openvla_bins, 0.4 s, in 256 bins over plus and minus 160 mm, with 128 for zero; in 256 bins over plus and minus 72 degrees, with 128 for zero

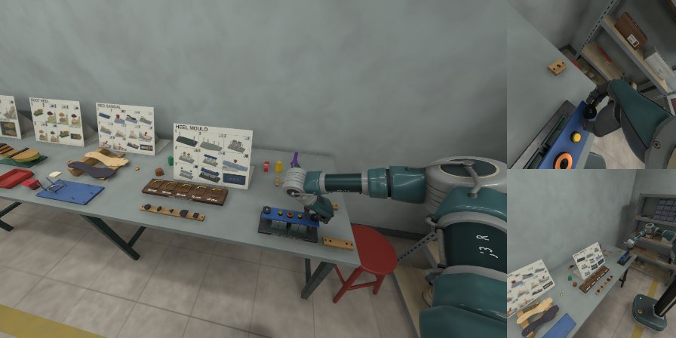R 234 181 643, 1 75 66, 100 2 -4, 34, tips 15 22 124, 24 71 125, 6 71 126, -10 40 66, -21 39 60. Base. Camera 664, 0 -75 -66

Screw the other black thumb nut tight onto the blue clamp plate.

128 128 127 128 65 73 90 128 128 128 128 128 128 128 128 128 128 128 128 128 128 128 128 128 128
